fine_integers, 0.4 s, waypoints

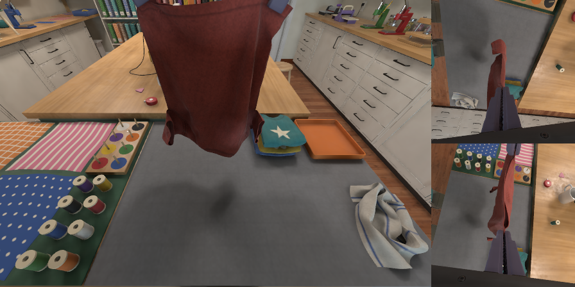R 466 -92 1237, 13 36 -92, 99 -2 13, 3. L 465 110 1244, 12 -38 -92, 94 34 -1, 2. Base. Head 0 46. Camera 151 0 1257, 70 0 -72, 0 -100 0
46618,-9221,123691,-20673,-20738,-5324,267,46508,10978,124356,16051,22872,-3435,242,0,0,0,-10,7982

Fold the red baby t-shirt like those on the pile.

46730,-9260,124102,-20715,-20957,-5112,187,46561,11036,124085,16836,22162,-3089,0,10,2,0,-9,8002
